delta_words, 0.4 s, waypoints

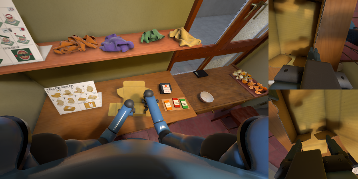R 112 823 370, 0 100 3, 0 -3 100, 85. L -36 847 289, 0 100 0, 0 0 -100, 2. Base. Head 0 56. Camera 914, 0 83 56, 100 0 0

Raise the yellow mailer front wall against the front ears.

R down 13 near 13 tipnear 2 close 1 L down 11 away 1 tipaway 0 close 2 B500500500 E501500
